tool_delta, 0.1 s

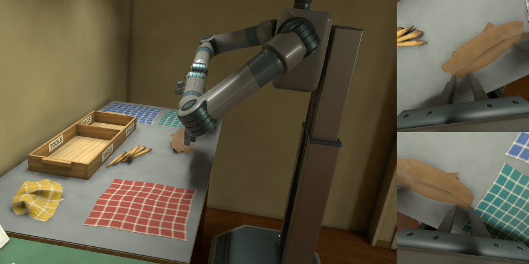R 35 558 1662, 0 100 0, -19 0 98, 40. L 23 559 1448, 0 100 0, 45 0 89, 40. Base. Camera 604, 3 34 94, 99 -10 0

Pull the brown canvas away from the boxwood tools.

R498495499500500526500 L499502498500500474500 B500500500
